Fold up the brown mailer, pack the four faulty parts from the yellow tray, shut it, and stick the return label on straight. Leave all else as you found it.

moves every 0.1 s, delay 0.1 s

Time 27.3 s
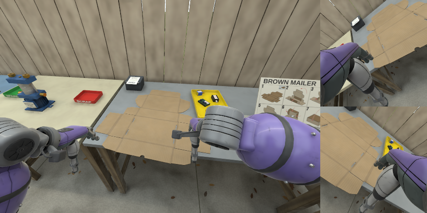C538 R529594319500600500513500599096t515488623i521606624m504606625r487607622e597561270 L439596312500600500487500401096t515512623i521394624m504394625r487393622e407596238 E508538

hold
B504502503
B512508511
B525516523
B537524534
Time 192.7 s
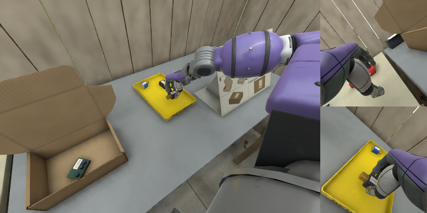C548 R515601360500600500432500573024t515526624i520565625m504565625r487559621e596527314 L384606232473582551539557428060t515491624i522416626m504416625r487415622e451576132 E454548

R482498486499500499500
R464496471499500498500
R454494462499500497500
R454493462498501497500
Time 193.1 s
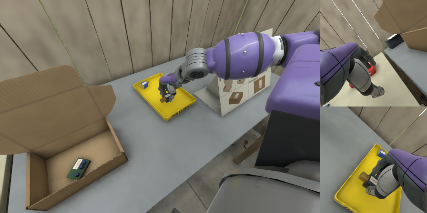C548 R503599351503600499432502573024t515526624i520565625m504565625r487559621e590530320 L384606232473582551539557428060t515491624i522416626m504416625r487415622e451576132 E454548

R456493464497501498500
R456493464497500498500e457508528
R457493463497500498500t502527491r500500501
R456492462498500497500
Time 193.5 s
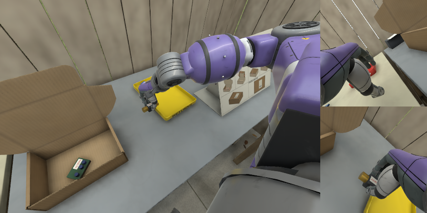C548 R485596335506600495433507574024t515526624i520565625m504565625r487559621e573534331 L384606232473582550539557428060t515491624i522416626m504416625r487415622e451576132 E454548

R458493461
R460492461499499499500
R461492459r500502500e439505511
R462492458501500500500e436503507
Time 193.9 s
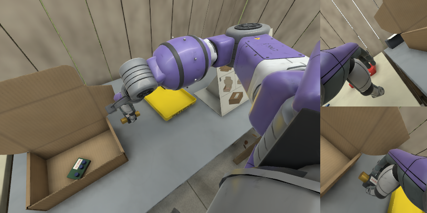C548 R468593319508599494433510573024t515526624i520565625m504565625r487559622e549537338 L384606232473582550539557428060t515491624i522416626m504416625r487415622e451576132 E454548

R463493456503500502500e434505501
R464496455503500504500r501496498e436508495
R469505459503499505500e446513491
R477515468503499506500e460518488
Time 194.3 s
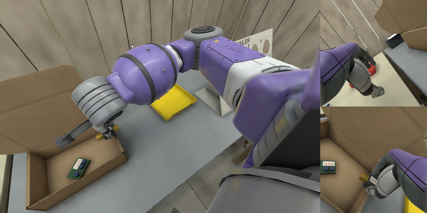C548 R453592301504600498432504574024t515526624i520565625m504565625r488559621e523540337 L384606232473582551539557428060t515491624i522416626m504416625r487415622e452576132 E454548

R488528481502499504500r500499500e479520491
R496537493e495521494
R500541500e502521495
R500540501e504521495
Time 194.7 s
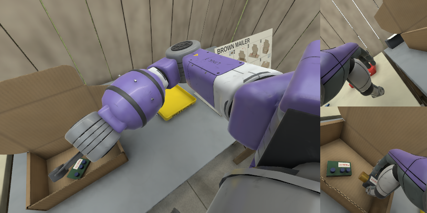C548 R450606296500600500432500573024t515526624i520565625m504565625r488559621e518549334 L384606232473582551539557428060t515491624i522416626m504416625r487415622e451576132 E454548

R500531500e502516495
R500519500e501509497
R501509500
hold
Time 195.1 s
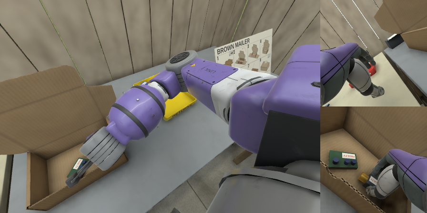C548 R450615296500600500431500573024t516526624i520565625m504565625r488559621e518553333 L384606232473582551539557428060t515491624i522416626m504416625r487415622e451576132 E454548

hold
hold
R501503501t500514497i500491498m500495499
Rt499500500i500499500m500499500r500499500
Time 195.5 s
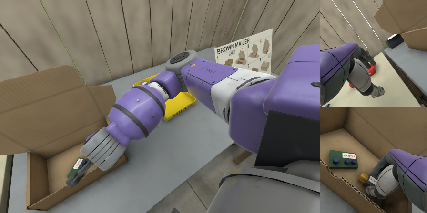C548 R450615296500600500431500573024t516525624i520565625m504565625r488559621e519553333 L384606232473582551539557428060t515491624i522416626m504416625r487415622e451576132 E454548

Rt500499500i500501500m500501500r500501500
Rt500499500i500502500m500502500r500502500
Rt500499500i500502500m500503500r500503500
Rt500498500i500503500m500503500r500503500
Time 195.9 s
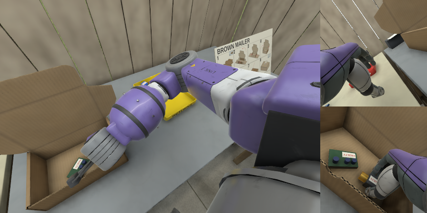C548 R450616297500600500432500573029t516523625i520567626m504567625r488561621e519554332 L384606232473582551539557428060t515491624i522416626m504416625r487415622e451576132 E454548

Rt500493499i500508500m500508500r500513500
Rt500491500i500511500m500511500r500513501
Rt499493500r500512501
Rt499497500r500508500
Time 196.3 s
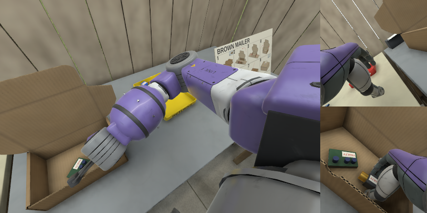C548 R450616297500600500432500573047t515515624i520578626m504577625r488574622e519554332 L384606232473582551539557428060t515491624i522416626m504416625r487415622e451576132 E454548

Ri501501500
hold
hold
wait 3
R500493500
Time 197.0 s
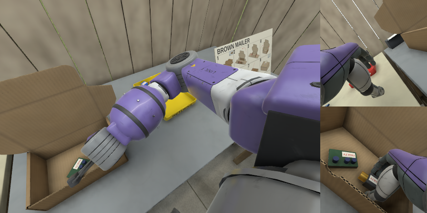C548 R450616297500600500432500573049t515514624i521579626m504579625r488579621e519554332 L384606232473582551539557428060t515491624i522416626m504416625r487415622e451576132 E454548

R500481500
R500468501500502500500
R501457504498505499500e499478506
R506457510496509499500e505476507
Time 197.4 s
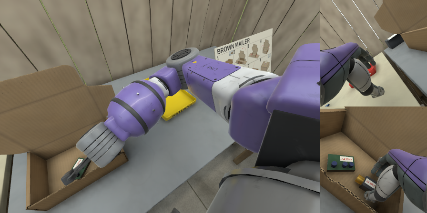C548 R450607297500600499433500574049t515514624i521579626m504579625r488579621e519548334 L384606232473582551539557428060t515491624i522416626m504416625r487415622e451575132 E454548

R513463519495514499500e514479508
R521476526496518499500e522486508
R527485533498519499500e529490507
R530493536499519499500e535493506
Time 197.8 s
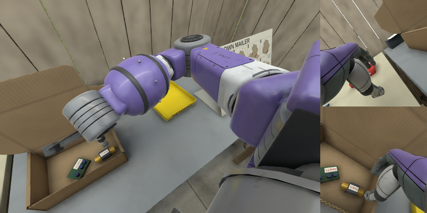C548 R456593305500600493450506586049t515514624i521579626m504579625r488579621e527542337 L384606232473582551539557428060t515491624i522416626m504416625r487415622e451576132 E454548

R532498539500519499500e538494504
R533500542501519499500
R532502542502518499500
R532504544502518499500
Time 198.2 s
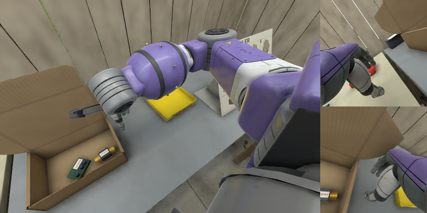C548 R470592322499600493475506597049t515514624i521579626m504579625r488579621e544540338 L384606232473582551539557428060t515491624i522416626m504416625r487415622e451575132 E454548

R531505545503518500500
R530505546503519500500e530494496
R528504546503519500500
R526504546503518499500
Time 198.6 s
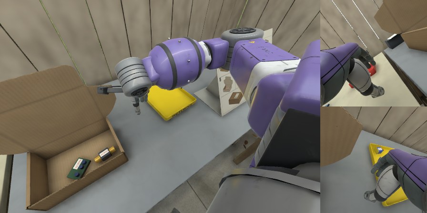C548 R483594341498600497502503600049t515514624i521579626m504579625r488579621e557538337 L384606232473582551539557428060t515491624i522416626m504416625r487415622e451575132 E454548

R524505546502518499500
R523504546503519499500
R522504545503519499500
R520504544503519499500e497497501
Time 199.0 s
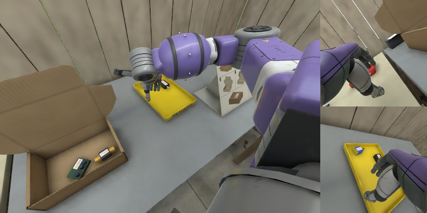C548 R493596360499600501528500596049t515514624i521579626m504579625r488579621e561538335 L384606232473582551539557428060t515491624i522416626m504416625r487415622e451575132 E454548

R517503543503519499500
R514502542503518498500
R513503540503518497500
R512502539503519497500
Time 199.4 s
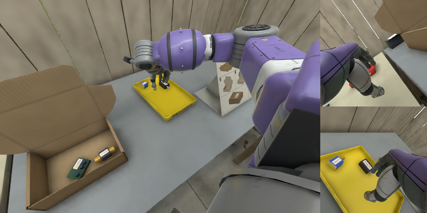C548 R500597378502600504553496585049t515514624i521579626m504579625r488579621e557538337 L384605232473582551539557428060t515491624i522416626m504416625r487415622e451576132 E454548

R510501536504518497500
R508499534504518497500
R506498531504518496500
R503497524503514496500
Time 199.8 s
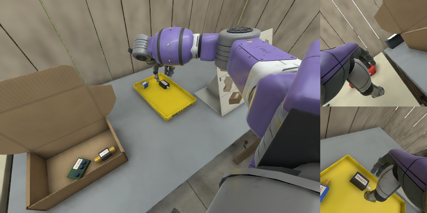C548 R504597393508599507573490568049t515514624i521579626m504579625r488579621e546540338 L384605232473582551539557428060t515491624i522416626m504416625r487415622e451576132 E454548

R501498512502507498500
hold
hold
hold
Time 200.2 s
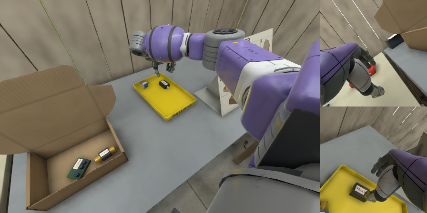C548 R505596398511599508579486560049t515514624i521579626m504579625r488579621e542540338 L384605232473582551539557428060t515491624i522416626m504416625r487415622e451576132 E454548

R498519502t500497500i500503500m500503500r500504500
R497536503500499500500e490512498
R498541502
R499531501
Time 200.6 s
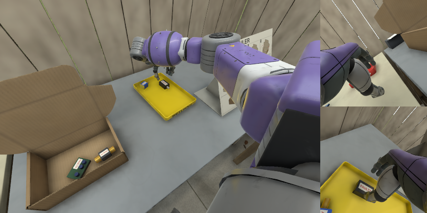C548 R504606398511599508578486561054t515512624i521581626m504581625r488582621e539544338 L384606232473582551539557428060t515491624i522416626m504416625r487415622e451576132 E454548

R500523500
R500516500
R500509500
hold
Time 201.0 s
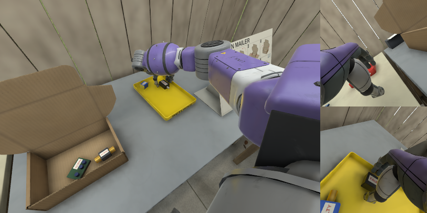C548 R504615398511599508578486561055t515512624i521582626m504582625r488583621e537548337 L384606232473582551539557428060t515491624i522416626m504416625r487415622e451576132 E454548

hold
hold
Rt500506500i500495500m500495500r500495500
hold
Ri500495500m500495500r500495500
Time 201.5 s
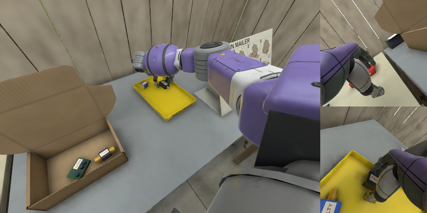C548 R504615398511599508578486561050t515514624i521579626m504579625r488580621e537548337 L384606232473582551539557428060t515491624i522416626m504416625r487415622e451576132 E454548

Rt500504500i500494500m500495500r500495500
Rt500503500i500494499m500496500r500495500
Rt500503500i500494499m500496500r500495500
Rt500503500i500495500m500496500r500495500
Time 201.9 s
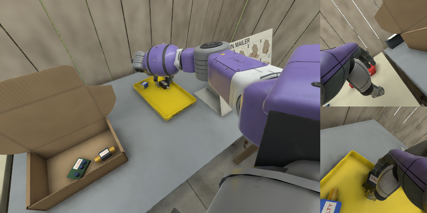C548 R504615398511599508578486561038t515519624i521572625m504573625r488574621e537548337 L384606232473582551539557428060t515491624i522416626m504416625r487415622e451576132 E454548

Rt500504500m500496500r500495500
Rt500501500i500496500m500496500r500495500
Rt500499500i500501500m500496500r500501500
Rt500505499i500497499m500499500r500499500
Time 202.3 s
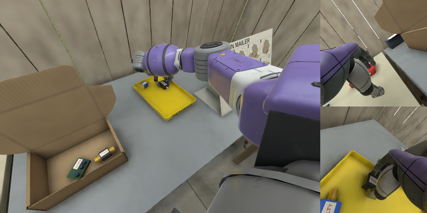C548 R504615398511599508578486561034t515520624i521569625m504569625r487569622e537548337 L384606232473582551539557428060t515491624i522416626m504416625r487415622e451576132 E454548

Rt501518496i499492498m500498499r500498500
Rt502528493i499486496m500495498r500496499
Rt502529491i499484495m501493497r500496499
R500497500t502528492i500483495m501492497r500495499
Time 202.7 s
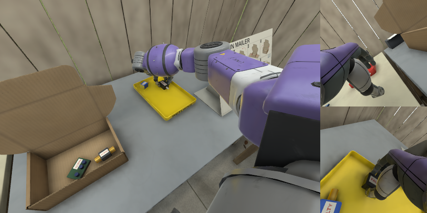C548 R504615398511599508578486561031t516523624i521568625m504569625r487569622e537548337 L384606232473582551539557428060t515491624i522416626m504416625r487415622e451576132 E454548

R500492500
R500485500
R500479500t501528491i499483495r501496499
R500473500
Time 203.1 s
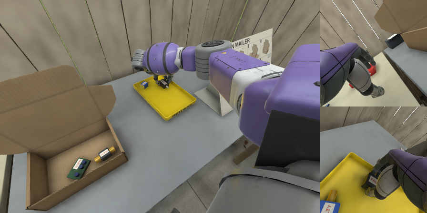C548 R504611398511599508578486561031t516522624i522568625m504568625r487568622e539545337 L384606232473582551539557428060t515491624i522416626m504416625r487415622e451576132 E454548

R500470500
R500474500
hold
R500497500
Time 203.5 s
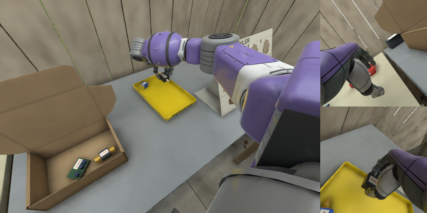C548 R504600398511599508578486561030t516523624i521568625m504568625r488569622e541542338 L384606232473582551539557428060t515491624i522416626m504416625r487415622e451576132 E454548

hold
R500500500
R495499489500496501500e508496500
R487497468500490503500e519493500
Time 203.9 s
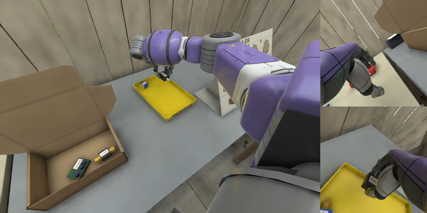C548 R503600397510599508577487562030t516523624i521568625m504568625r488569622e542541338 L384606232473582551539557428060t515491624i522416626m504416625r487415622e451576132 E454548

R481495452499485505500
R479494446498482505500
R479494447497481505500t500528491m500493498
R478494447497481505500
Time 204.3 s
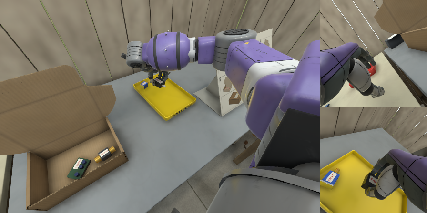C548 R495598377502600509561492579030t516523624i521568625m504568625r488569622e551540337 L384606232473582551539557428060t515491624i522416626m504416625r487415622e451576132 E454548

R478495446496481504500e507497499
R478494448496481503500
R477494448496481503500
R476494448497482503500
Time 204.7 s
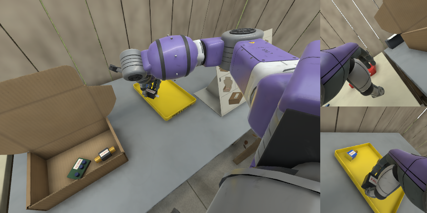C548 R485596354495600504537499593030t516523624i521568625m504568625r488569622e553540337 L384606232473582551539557428060t515491624i522416626m504416625r487415622e451576132 E454548

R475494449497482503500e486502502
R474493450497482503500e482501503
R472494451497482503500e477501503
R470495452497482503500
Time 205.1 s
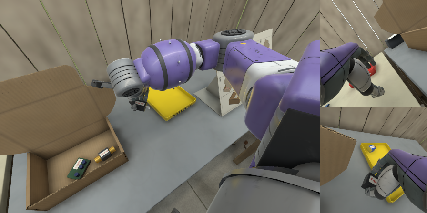C548 R474593333490600498512503599030t516523624i521568625m504568625r488569622e545541338 L384606232473582551539557428060t515491624i522416626m504416625r487415622e451576132 E454548

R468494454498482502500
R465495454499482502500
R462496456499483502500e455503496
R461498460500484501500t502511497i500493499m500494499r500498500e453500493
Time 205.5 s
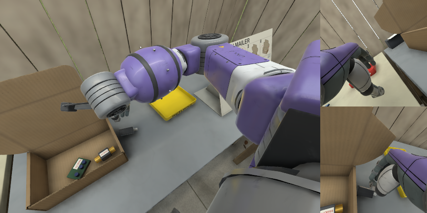C548 R460591314488599494487505599000t515545618i521555621m504562623r488565621e529543337 L384606232473582551539557428060t515491624i522416626m504416625r487415622e451576132 E454548

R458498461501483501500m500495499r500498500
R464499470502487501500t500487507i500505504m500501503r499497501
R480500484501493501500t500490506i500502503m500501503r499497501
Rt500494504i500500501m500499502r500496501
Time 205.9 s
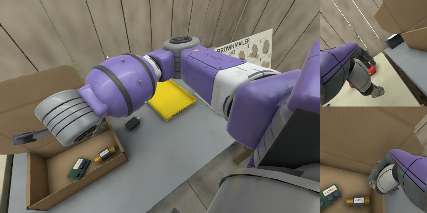C548 R446590302489599494469502595006t515538623i521558625m504560625r487562622e513544334 L384606232473582551539557428060t515491624i522416626m504416625r487415622e452576132 E454548

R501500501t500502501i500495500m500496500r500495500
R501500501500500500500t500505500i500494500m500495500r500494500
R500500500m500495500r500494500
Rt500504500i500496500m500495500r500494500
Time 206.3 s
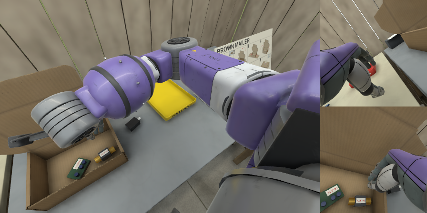C548 R447591302489599494469502595000t515540624i521553626m504555625r487555622e514544334 L384606232473582551539557428060t515491624i522416626m504416625r487415622e451576132 E454548

R503499502500498500500t500495500i500505499m500503500r500503500
R513494507501492499500t500489500i500511499m500510500r500510500
R523492512502486498500t500484500i501516500m500516500r500517500
R529497517503483497500t500482500i500518500m500516500r500518500
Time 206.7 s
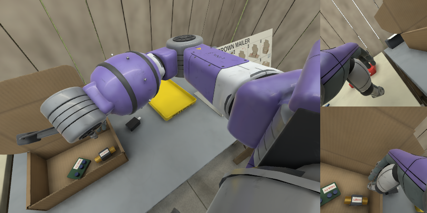C548 R451589305491599494460502592016t515531625i522562625m504563625r487563622e521542336 L384606232473582551539557428060t515491624i522416626m504416625r487415622e451575132 E454548

R532504520503482497500t500482500i499518500m500518500r500518500
R533509522503483497500t500483500i499517500m500517500e559492505
R530511522502483497500r500511500e558492500
R527512523502483497500e556493496
